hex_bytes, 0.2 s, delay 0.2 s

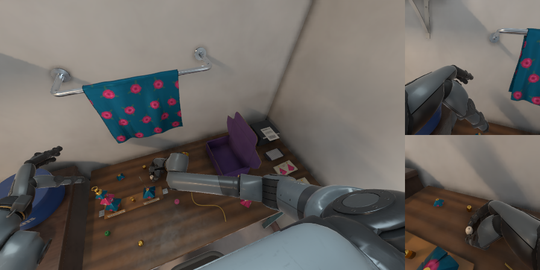R -230 698 357, -44 84 -31, -38 13 92, 9, tips 17 29 124, 25 65 125, 6 44 75, -13 40 67. L -398 416 247, 32 62 71, 73 32 -61, 96, tips 17 13 122, 29 -106 123, 6 -107 125, -18 -107 121. Base. Camera 1492, 0 75 66, 100 0 0

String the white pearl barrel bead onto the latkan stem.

7F57F9809800800800F59800800800800800800800800800800800800800800800800800800000800800800800800800800800800800800800800800800
